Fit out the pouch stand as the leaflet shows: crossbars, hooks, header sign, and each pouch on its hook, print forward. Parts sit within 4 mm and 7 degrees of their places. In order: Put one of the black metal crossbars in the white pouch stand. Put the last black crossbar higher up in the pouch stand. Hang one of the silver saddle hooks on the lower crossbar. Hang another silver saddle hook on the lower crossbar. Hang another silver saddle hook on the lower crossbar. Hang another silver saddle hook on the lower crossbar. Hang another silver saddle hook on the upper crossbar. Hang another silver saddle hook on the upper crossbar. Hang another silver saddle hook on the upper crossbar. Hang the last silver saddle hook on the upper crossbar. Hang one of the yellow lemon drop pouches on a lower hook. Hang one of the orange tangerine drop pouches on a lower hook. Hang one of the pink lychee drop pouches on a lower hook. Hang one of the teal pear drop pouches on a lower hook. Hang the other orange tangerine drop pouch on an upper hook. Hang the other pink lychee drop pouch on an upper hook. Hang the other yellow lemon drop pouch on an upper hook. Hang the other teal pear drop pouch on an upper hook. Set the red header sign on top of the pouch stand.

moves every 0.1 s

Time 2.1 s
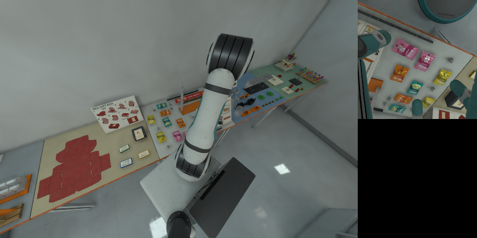C555 R549692371491600498401491507104t500436647i612463629m534547647r466547647l388463629e534541327

Rt500508500m493491500r507491500
Rt500508500m493491500r507491500
Rt500508500m493491500r507491500
Rt500508500m493491500r507491500
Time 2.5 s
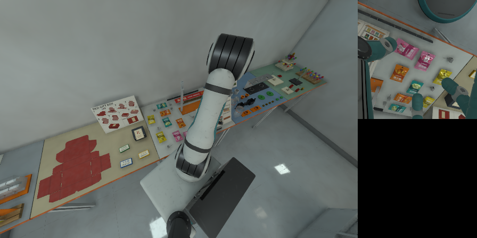C555 R549692371491600498401491507079t500446647i612463629m526536647r474536647l388463629e534541327

R500499499t500509500m493490500r507490500
Rt500510500m493490500r507490500
Rt500511499m493490499r507490499
Rt500511499m493491499r507491499
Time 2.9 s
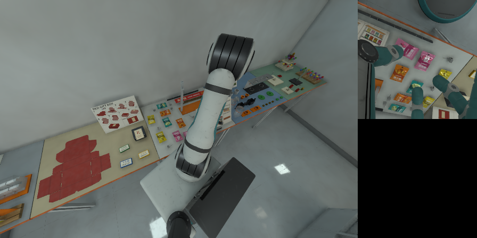C555 R550692370491600498401491507051t500459647i612463629m517524647r483524647l388463629e534541326

Rt500511500m493491500r507491500
Rt500511500m497496500r503496500
Rt500511500m497496500r503496500 B500500498
Rt500511500m498497500r502497500 B500501489
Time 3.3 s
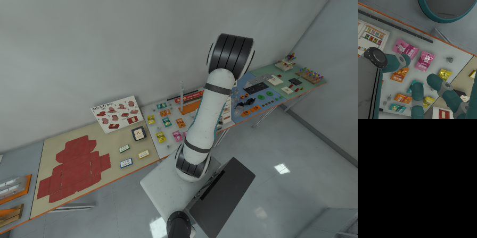C555 R550692370491600498401491507031t500473647i612463629m512518647r488518647l388463629e534541326

Rt500508500m500499500r500499500 B501503473
Rt500508496i498501502m494491496r506491496l502501502 B501505456
Rt500501500i501500500m499499500r501499500l499500500 B501506443
Rt500501501m500499500r500499500 B502506436
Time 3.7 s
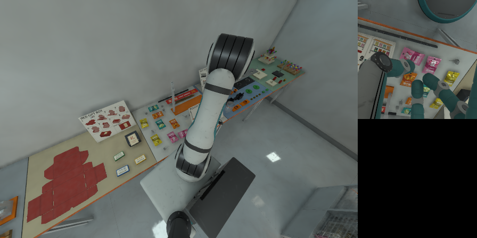C555 R550692370491600498401491507019t500480645i613463629m510513646r490513646l387463629e533541327

Rt500509496i499501501m496494496r504494496l501501501 B502506436
Rt500500501i500501500m501501501r499501501l500501500 B501506443
Rt500501500i501500499m499500500r501500500l499500499 B501505455
R500499499t500496503i504499496m503504503r497504503l496499496 B501503471
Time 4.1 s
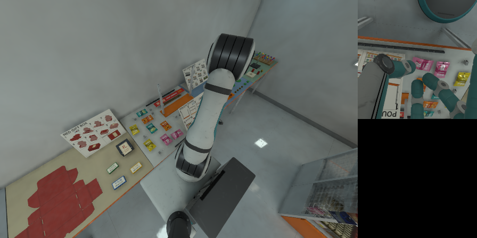C555 R550692370491600499401491507016t500482645i610465632m509513645r491513645l390465632e534541327

Ri504498496m502503501r498503501l496498496
hold
hold
Ri500500499l500500499
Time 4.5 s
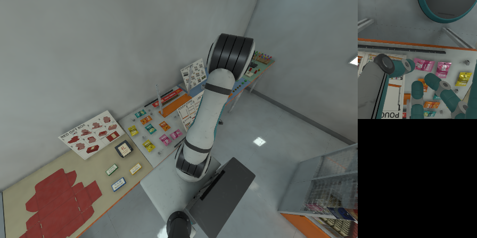C555 R550692370491600498401491507022t500481647i613463629m511515646r489515646l387463629e534541326

hold
Ri501500499l499500499
Ri504499496l496499496
Ri504499496l496499496
Rl497499497
Ri503499497
hold
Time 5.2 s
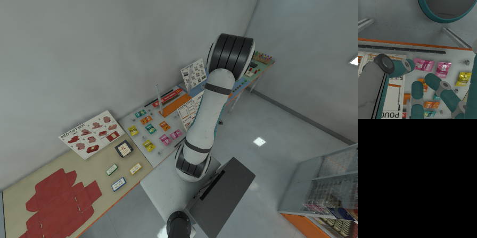C555 R550692370491600498401491507022t500481647i611464631m511515646r489515646l389464631e534541326

R500502499
R500506499e500507500
R500511500i502499498e499512499
R499515499e499516498
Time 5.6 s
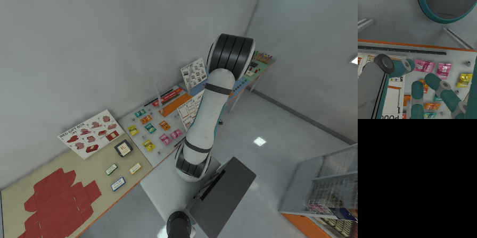C555 R550692370491600498401491507022t500481647i612464630m511515646r489515646l388464630e535541327

R499518499e500519499
R500522499i500500499e501522501
R500525500e502524504
R500524500e501523503
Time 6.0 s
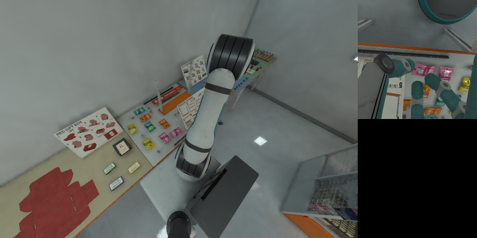C555 R550694370491600498401491507022t500481647i610464632m511515646r489515646l388464630e535540327

R500523499e501522501
R500521499i502499498e500521500
R499520499i502499498e500521500
R499520500e500521500
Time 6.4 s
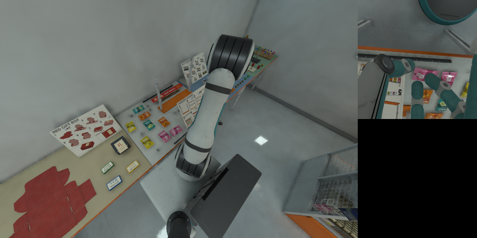C555 R550694370491600498401491507022t500481647i609464633m511515646r489515646l388464630e535542328

R500519500i504499496e499520499
R500520499e500521499
R500521499e500521500
R500521499i502499498e500521500
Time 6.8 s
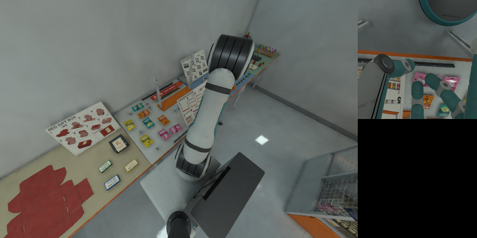C555 R550694370491600498401491507022t500481647i609464633m511515646r489515646l388464630e535542328

R500521500e500521500
R500520499e500521499
R499520499i504499496e500521500
R499520499e500520500
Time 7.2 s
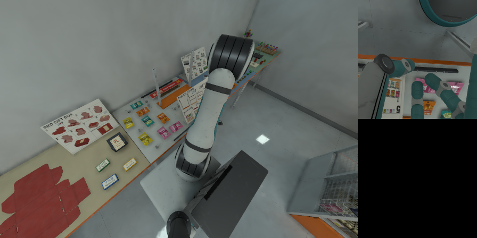C555 R550694370491600498401491507022t500481647i609464633m511515646r489515646l388464630e535541328

R500519500e500520500
R500519500i503499498e500520500
R500519500e500520499
R499520499i503499497e500521499
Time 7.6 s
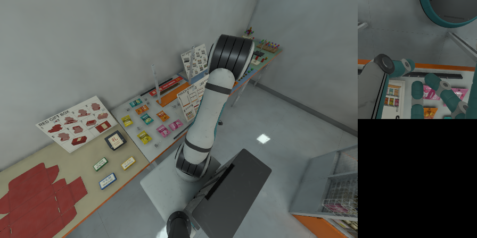C555 R550694371491600498401491507022t500481647i611464631m511515646r489515646l388464630e535541328

R500521499e500521500
R500520499e500521500
R500520500e500521500
R500520499e500521499
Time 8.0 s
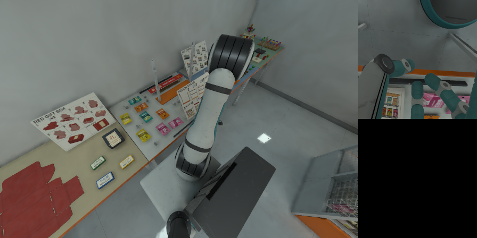C555 R550694371491600498401491507022t500481647i612463630m511515646r489515646l388464630e535541328

R500520499e500521499
R499521499e500521500
R499520500e500521500
R500518500e499519498
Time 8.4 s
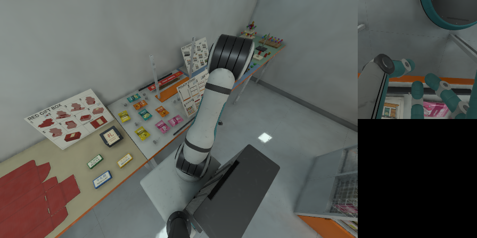C555 R549694370491600498401491507022t500481647i612463629m511515646r489515646l388464630e535542328

R500513500e498517495
R500509499e498512496
R500505499
hold
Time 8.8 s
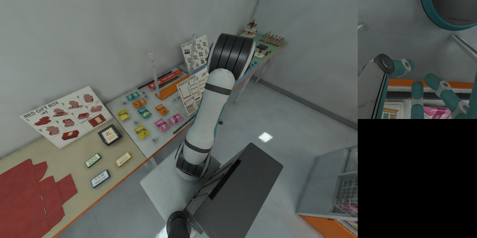C555 R550692371491600499401491507022t500481647i612463629m511515646r489515646l388464630e534541326

hold
R499500499
hold
hold
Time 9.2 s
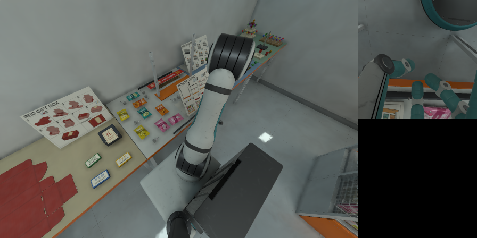C555 R550692370491600499401491507022t500481647i612463629m511515646r489515646l388464630e534541326

R495503509500507500500
R488506520500515500500
R481510532501523501500
R477512541502529501500
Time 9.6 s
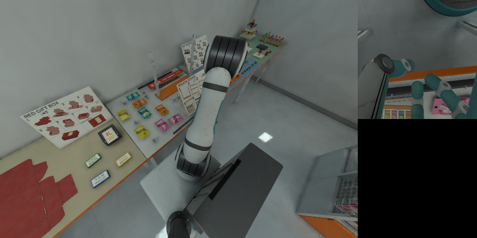C555 R545695379490600501404491527022t500481647i612463629m511515646r489515646l388464630e533544332

R475514544502533501500
R475513543503532502500
R480510535503526502500
R486507524502519502500
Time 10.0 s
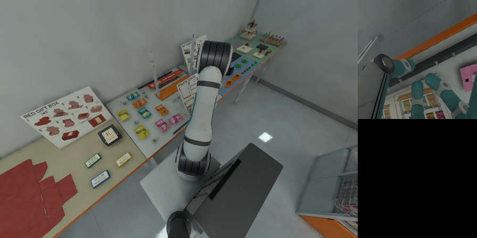C555 R535700396491599508425488565022t500481647i612463629m511515646r489515646l388464630e529550341

R493503512502510501500
hold
R500499499501501500500
hold
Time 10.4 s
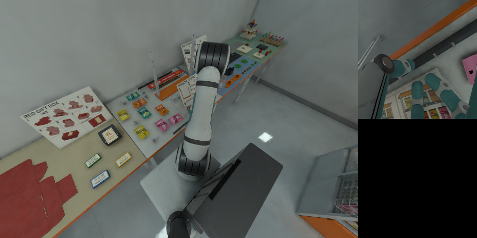C555 R533701400491599510432486572022t500481647i612463629m511515646r489515646l388464630e528551343

hold
R499503502
R498508504
R497513505
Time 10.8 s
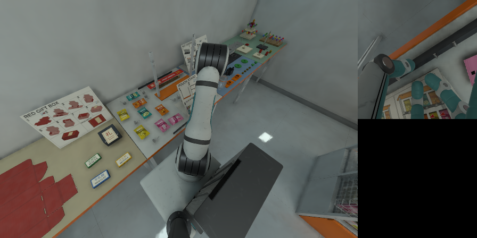C555 R533704401491599510432486572022t500481647i612463629m511515646r489515646l388464630e528553344

R498516505
R499516503
R500514500
R500509499
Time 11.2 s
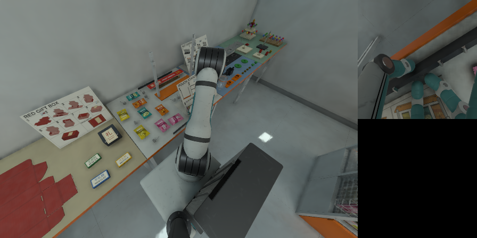C555 R532711402491599510432486572022t500481647i612463629m511515646r489515646l388464630e529558349

R500506499
R499505499
R499506500
R499506500500500501500t500497502
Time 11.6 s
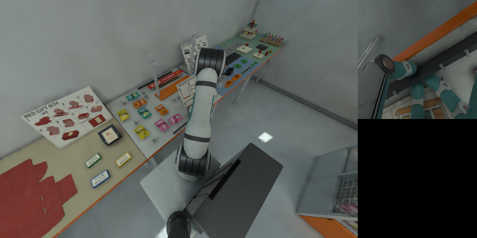C555 R533711402491599510432487572020t500484645i612463629m511515646r489515646l388464630e529559350

Rt500495503
hold
Rt500493504
Rt500492504
R498503501t500491505
R498502501t500495504m499499500r501499500l499500499
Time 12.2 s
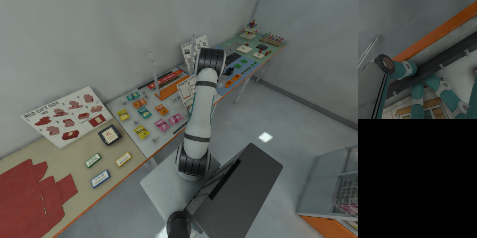C555 R533711403491599510432487572020t500484645i612463629m511515646r489515646l388464630e529559350

R499502500t500501502m497496500r503496500
Rt500503501
Rt500504501m497496500r503496500l498499498
Rt500497501m497496500r503496500
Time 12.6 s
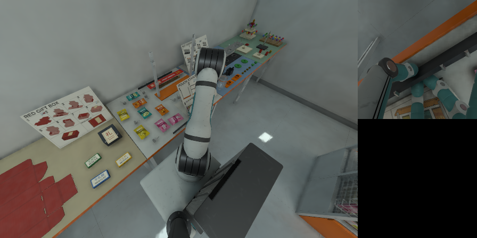C555 R533711402490599510432486572011t500489645i612463629m508512647r492512647l389464631e529559350

Rm497496500r503496500
Rt500497501m499499499r500499499
Rt500507497i498501502m496494495r504494495l501500500
Rt500516492i494502505m491488490r508489491l503501503
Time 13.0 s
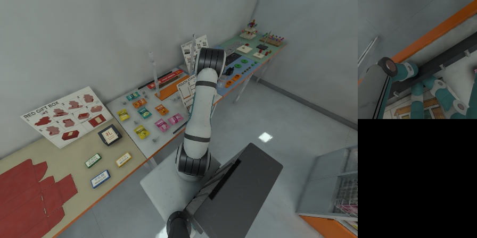C555 R533711402490599510432486572007t500489645i612463630m507509646r493510646l388464630e529559350

Rt500520487m488484487r512484488l506502505
R499500500i494502505l506502505
R499495500t500517488i494502505m490484487r511484488l506502505
R499489500i494502505l506502505
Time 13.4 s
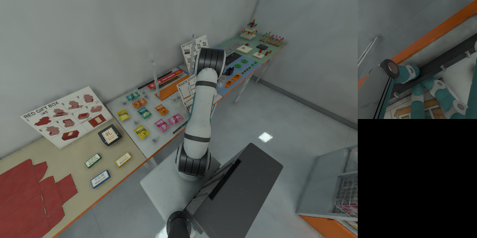C555 R532711402490599510432486572005t500491644i605466636m506509646r494509646l396466637e529559350

R500478499i494502504m490484488
R498468498t500518488i494502504
R493457494498501500500i494502504
R487449491496501501500i494502504
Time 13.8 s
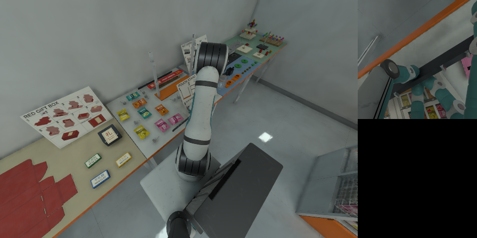C555 R531699401490599509432487573004t500491644i598468641m506509646r494509646l400467640e526550342

R482445488495502501500
R479446486494503500500
R477447485495502498500
R476447485495502498500
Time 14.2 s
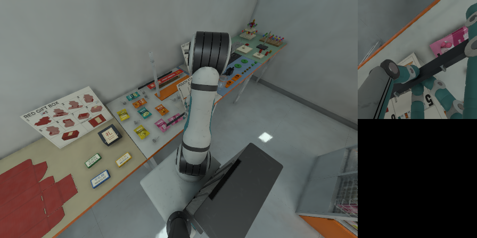C555 R522676396491600503435492575004t500491644i593470644m506509646r494509646l400467640e520538326

R476446485496501498500
R476447484498501497500
R476447484499500496500
R476449485500499496500
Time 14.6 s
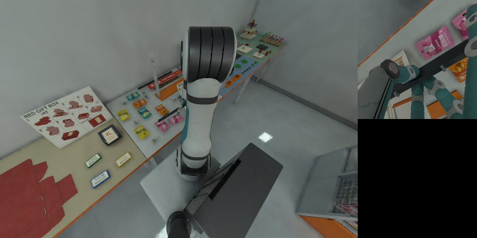C555 R514656391495600500436497577004t500491644i593470644m506509646r494509646l400467640e515531308

R480458488501498498500
R485470491502498499500
R492484495
hold
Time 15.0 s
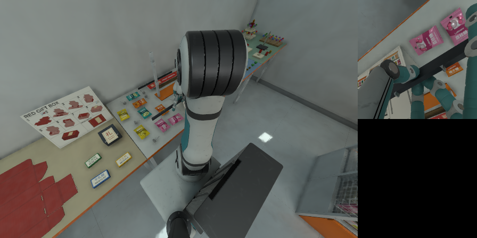C555 R506640386499600502434498575004t500491644i593470644m506509646r494509646l400467640e514528297

Rt500518487i501500499m491484488
hold
hold
Ri498501501
